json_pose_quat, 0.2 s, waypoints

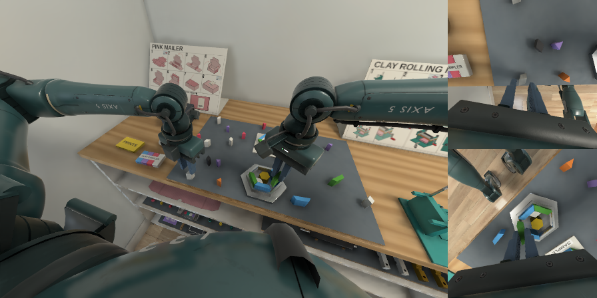R 374 -35 92, -1 0 -100, 49 87 0, 11. L 335 219 64, 0 0 -100, -23 -97 0, 25. Base. Camera 106 27 418, 67 23 -70, 33 -95 0
{"right": {"position": [0.374, -0.035, 0.092], "rotation": [0.003, -0.253, -0.967, 0.001], "gripper": 0.011}, "left": {"position": [0.335, 0.219, 0.064], "rotation": [0.000, -0.993, 0.116, -0.002], "gripper": 0.025}, "base": [0.000, 0.000, 0.000]}

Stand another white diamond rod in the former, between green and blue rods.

{"right": {"position": [0.374, -0.035, 0.086], "rotation": [0.003, -0.252, -0.968, 0.001], "gripper": 0.008}, "left": {"position": [0.335, 0.219, 0.060]}}
